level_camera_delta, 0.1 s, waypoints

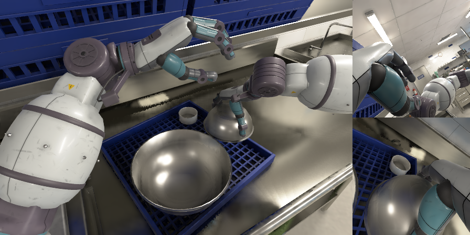R 172 483 589, 0 100 0, -37 0 93, 119, tips 22 -28 144, 30 143 146, 6 143 147. L 78 177 403, 84 52 17, -51 85 -10, 35, tips 21 -30 153, 30 -85 155, 6 -86 155. Camera 630, -3 62 78, 100 5 0

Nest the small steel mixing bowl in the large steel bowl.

R503485504500500500500t501529509i499480507m500487503 L499500499501500501499t499500500i500500500m500500500
